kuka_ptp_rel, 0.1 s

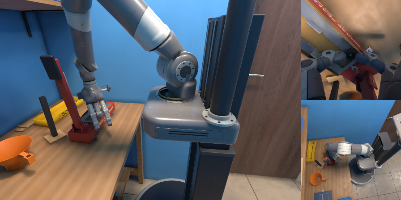R joints -26 38 -46 127 41 41 157, 462 -110 80, 0 0 -100, -68 73 0, 19, tips 0 -23 157, 30 115 164, 0 20 159, -30 114 165. Torso joints 811. Base. Camera 85 561 511, 11 -90 -43, -99 -12 -1

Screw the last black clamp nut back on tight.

PTP_REL {A1 1.44, A2 -0.81, A3 1.66, A4 -0.04, A5 -1.36, A6 -1.03, A7 -5.32}
GRIP(26.1)
